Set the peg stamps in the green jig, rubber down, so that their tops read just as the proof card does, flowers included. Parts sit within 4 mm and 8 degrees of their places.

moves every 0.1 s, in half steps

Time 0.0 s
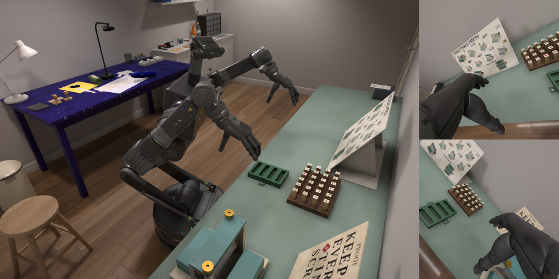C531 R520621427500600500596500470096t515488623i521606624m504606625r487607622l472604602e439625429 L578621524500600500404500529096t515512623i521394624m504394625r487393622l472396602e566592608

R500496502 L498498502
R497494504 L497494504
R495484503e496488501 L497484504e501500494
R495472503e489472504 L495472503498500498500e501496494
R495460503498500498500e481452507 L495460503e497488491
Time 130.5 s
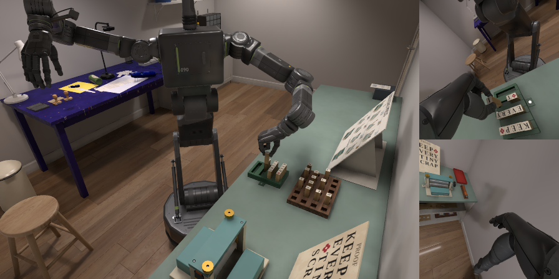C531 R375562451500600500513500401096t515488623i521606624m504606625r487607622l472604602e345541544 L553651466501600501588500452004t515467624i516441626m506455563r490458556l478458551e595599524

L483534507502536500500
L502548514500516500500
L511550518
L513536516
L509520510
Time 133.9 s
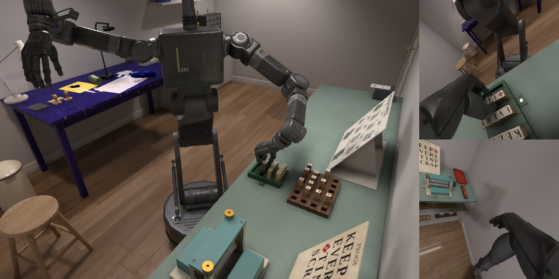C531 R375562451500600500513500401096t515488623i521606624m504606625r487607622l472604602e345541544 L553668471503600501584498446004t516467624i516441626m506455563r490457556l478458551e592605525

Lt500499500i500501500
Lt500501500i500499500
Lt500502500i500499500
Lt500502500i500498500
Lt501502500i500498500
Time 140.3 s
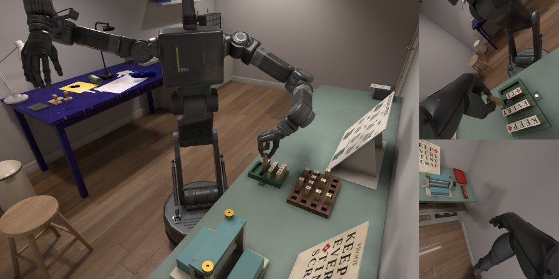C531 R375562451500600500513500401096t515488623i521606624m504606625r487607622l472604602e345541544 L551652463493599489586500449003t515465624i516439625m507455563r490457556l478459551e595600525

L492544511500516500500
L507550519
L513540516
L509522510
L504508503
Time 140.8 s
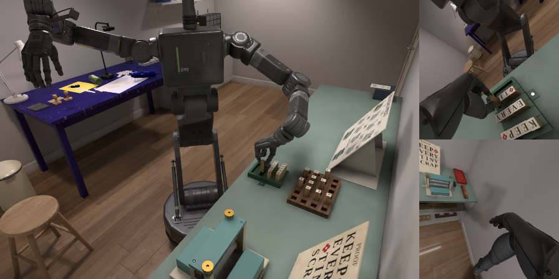C531 R375562451500600500513500401096t515488623i521606624m504606625r487607622l472604602e345541544 L550662466493599490582500443003t515465624i516439625m507455563r490457556l478459551e593603525

L502502502
hold
hold
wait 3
L504498503
hold
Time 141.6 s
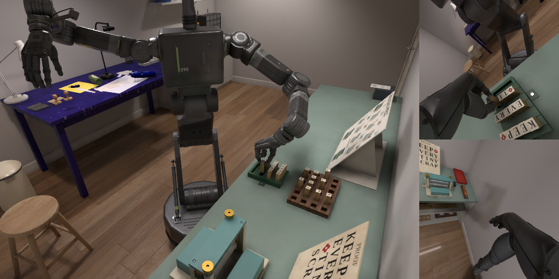C531 R375562451500600500513500401096t515488623i521606624m504606625r487607622l472604602e345541544 L551662466493599490582500443003t515465624i516439625m507455563r490457556l478459551e593603526

hold
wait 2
L504502503
L505506505502498502500
L505508505
L503510505
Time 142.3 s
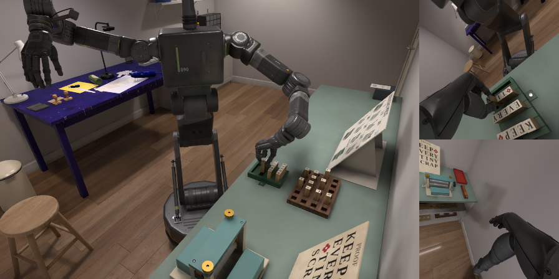C531 R375562451500600500513500401096t515488623i521606624m504606625r487607622l472604602e345541544 L551663467492599491583501444003t515465624i516439625m507455563r490457556l478459551e593604526

L502510502
L502512502
L502512500
L502512502
L500510502498498498500
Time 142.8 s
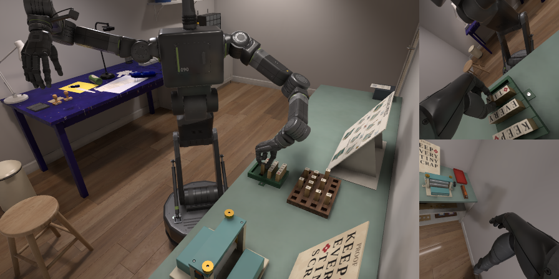C531 R375562451500600500513500401096t515488623i521606624m504606625r487607622l472604602e345541544 L552666467492599491583502444003t515465624i516439625m507455563r490457556l478459551e593605527

L499508504
L499506504498500498500
L502504502
hold
hold
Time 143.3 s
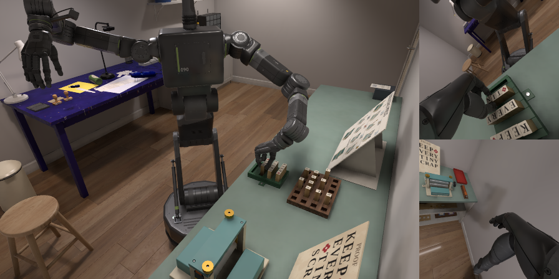C531 R375562451500600500513500401096t515488623i521606624m504606625r487607622l472604602e345541544 L551668467494599490583500444003t515465624i516439625m507455563r490457556l478459551e593605527

hold
Lt502491497i501509497
Lt500497499i500503499
Lt500501500i500499500
Lt500501500i500499500
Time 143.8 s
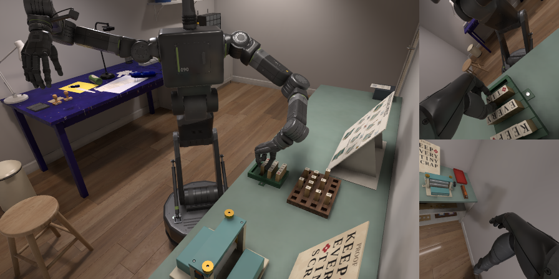C531 R375562451500600500513500401096t515488623i521606624m504606625r487607622l472604602e345541544 L551668467493599490583500444005t515466624i516438625m507455563r490457556l478459551e593605527

Lt500502500i500498500
Lt500502500
hold
Lt500502500m500500502r500501502l500501501
Lt500502500m500500504r500501504l501503503
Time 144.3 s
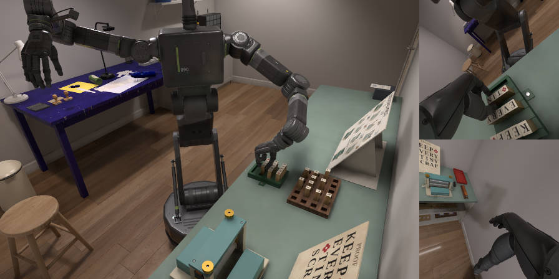C531 R375562451500600500513500401096t515488623i521606624m504606625r487607622l472604602e345541544 L551668467493599490583500444008t515469624i515436625m507455564r490458557l478459552e593605527

L502488502m500501504r500503505l501502505
L504474501500498500500m500503505l500500504
L511458494500486500500m500502504r500502503l500500503
L523450486500470500500m499501504r500500502
L541462470498442502500r500500502l500500502
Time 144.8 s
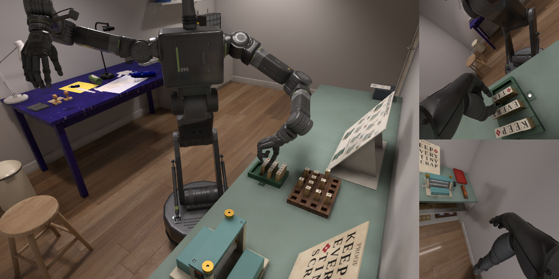C531 R375562451500600500513500401096t515488623i521606624m504606625r487607622l472604602e345541544 L554660465495599489590500456008t515470624i516436625m506458571r490461563l478461557e595603529

L560480459498418502500m500500502r500500502l501500502
L573496451500400502500m500500502r500500502e534486548
L578498446498394500500m500499502l501500501e533482546
L578500444498390500500r500499501l500500501
L576500446498392500500m500499501r500499501
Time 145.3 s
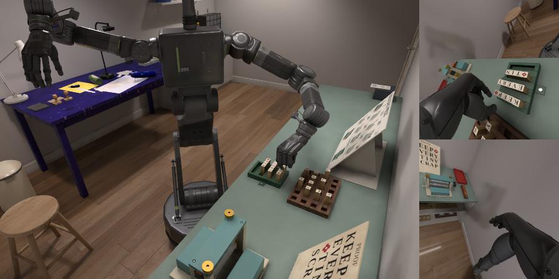C531 R376562451500600500513500401096t515488623i521606624m504606625r487607622l472604602e345541544 L572659453505599489592499540009t515470624i516436625m506457573r490460565l479461559e603599539

L569506449498400500500m500499501
L560512455496412499500m500499501r500500501
L542514466496438499500
L525510482498464500500
L510506491
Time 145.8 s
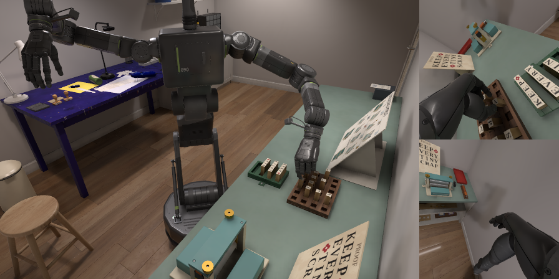C531 R375562451500600500513500401096t515488623i521606624m504606625r487607622l472604602e345541544 L584661445511599492557500582009t515470624i516436625m506456574r490460566l479461560e604599542

hold
L500500500498500498500
hold
hold
hold
L500510502
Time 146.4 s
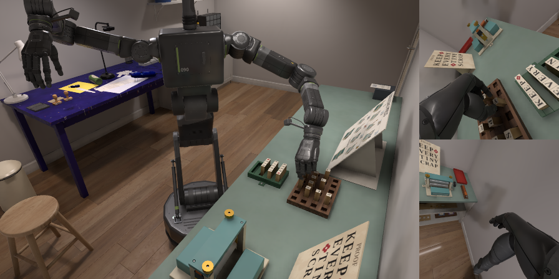C531 R375562451500600500513500401096t515488623i521606624m504606625r487607622l472604602e345541544 L584661444512599492557500582009t515470624i516436625m506456574r490460566l479461560e604599542

L500520502
L500528502
L502526500
L502522500
L500516500t500497500i500502500
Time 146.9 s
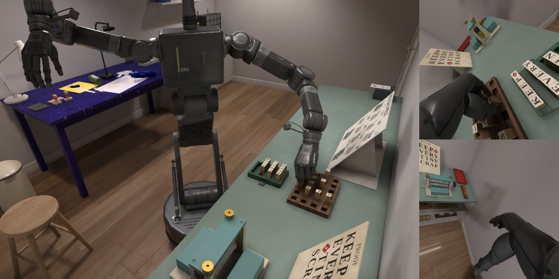C531 R375562451500600500513500401096t515488623i521606624m504606625r487607622l472604602e345541544 L584667444512599492557500582009t515470624i516436625m506456574r490460566l479461560e603601541

Lt500495500i500504500
L500502502i500504500
Lt500495500i500504500
Lt500497499i500503499
Lt501493498i501507498m500500498r500499498l500500498
Lt501489496i502512496m500500497r500500497l501500497
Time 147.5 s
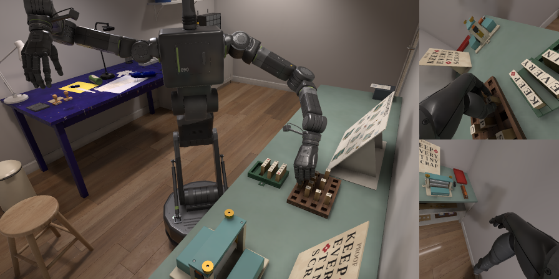C531 R375562451500600500513500401096t515488623i521606624m504606625r487607622l472604602e345541544 L583668445512599492557500582004t515466624i515439625m506456574r490460566l479461559e602602541

Lm500500497r500500497
L500496500t501488496i502512496m500500497r500500497l501499497
L500488500m500500497r500500497
L502474500m500500497r500500497l500500498
L502446500m500500497r500500497l500500498
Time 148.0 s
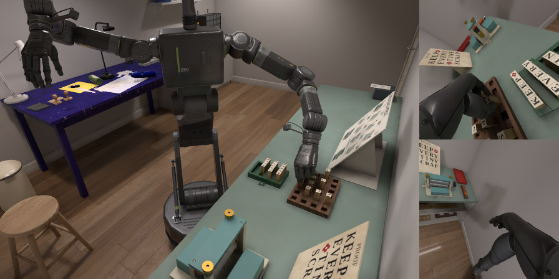C531 R375562451500600500513500401096t515488623i521606624m504606625r487607622l472604602e345541544 L584666445512599492557500582003t515465624i516439625m507456569r490460561l479460555e603601542

L498422502500502500500e518464503
L487418506500516500500m500500497r500499497l500499498
L473436514502532500500
L452464522502560500500m500500497l500499498
L434484530502582500500i502512496m500500497r499499499
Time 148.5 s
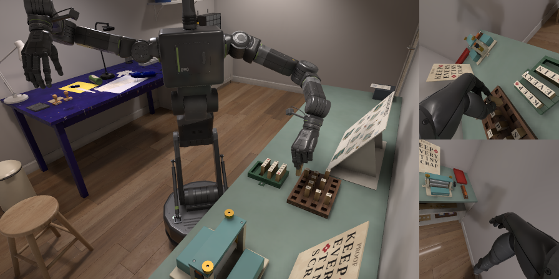C531 R375562451500600500513500401096t515488623i521606624m504606625r487607622l472604602e345541544 L580651446511599491568500573003t515465624i516439625m507456565r491459557l479459552e606595542

L421498535502598502500
L417500537502604502500
L415500536502608502500m500499499r500499499l500499499
L415500536502608500500
L421500533502600500500e455504432
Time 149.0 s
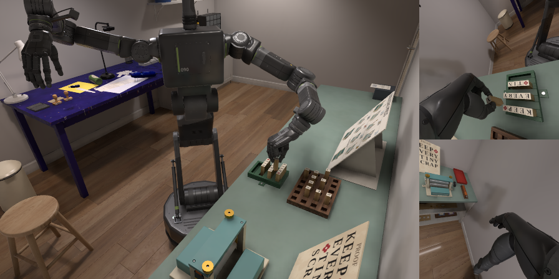C531 R375562451500600500513500401096t515488623i521606624m504606625r487607622l472604602e345541544 L558651455499599486599500488003t515465624i516439625m507455562r490458556l478458551e598599530

L430504531504588501500
L452516522502564500500
L471532517502538500500
L495544517500516498500
L509548520
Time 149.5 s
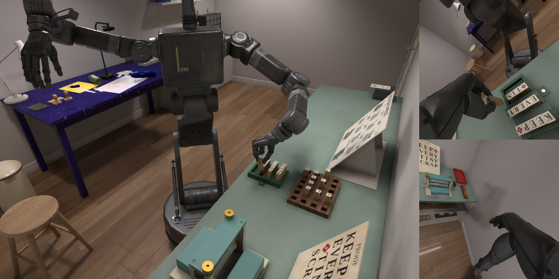C531 R375563451500600500513500401096t515488623i521606624m504606625r487607622l472604602e345541544 L547655460493599490583500444003t515465624i516439625m507455562r490458556l478458551e590602521

L513538516500500500500
L508524512
hold
L502502502
hold
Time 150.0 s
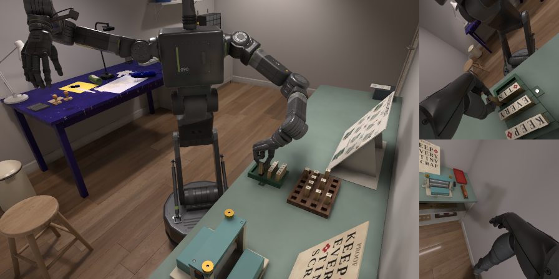C531 R375562451500600500513500401096t515488623i521606624m504606625r487607622l472604602e345541544 L548662463493599490582500443003t515465624i516439625m507455562r490458556l478458551e591604523

hold
hold
L504500503502500500500
L506504503504500503500
L507506505503500505500
L505508505
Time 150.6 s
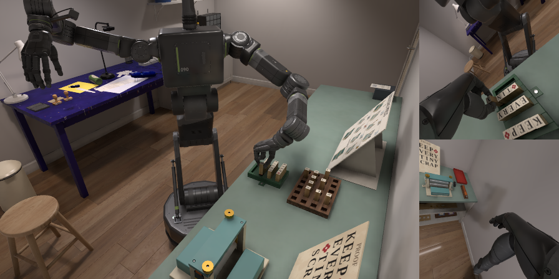C531 R375562451500600500513500401096t515488623i521606624m504606625r487607622l472604602e345541544 L549663464491599492582502443003t515465624i516439625m507455562r490458556l478458551e590604523

L504510503
L502512500
L502512502
L502510502
L502510502
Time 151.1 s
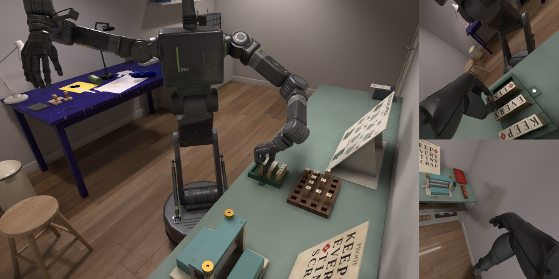C531 R375562451500600500513500401096t515488623i521606624m504606625r487607622l472604602e345541544 L549666464491599492582503443003t515465624i516439625m507455562r490458556l478458551e590605523

L502510502498500498500
L499510504499500496500
L499506504
L502504502
hold
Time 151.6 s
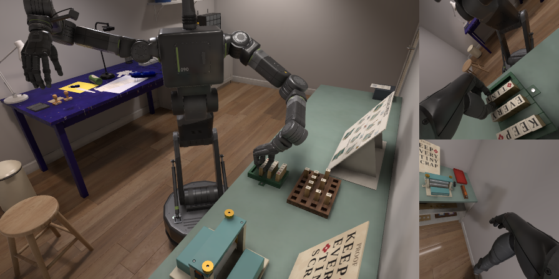C531 R375562451500600500513500401096t515488623i521606624m504606625r487607622l472604602e345541544 L549668464493599491582501443003t515465624i516439625m507455562r490458556l478458551e590606523

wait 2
Lt501492498i501509498
Lt500498499i500503499
Lt500501500i500499500
Lt500501500i500499500
Lt500501500i500498500
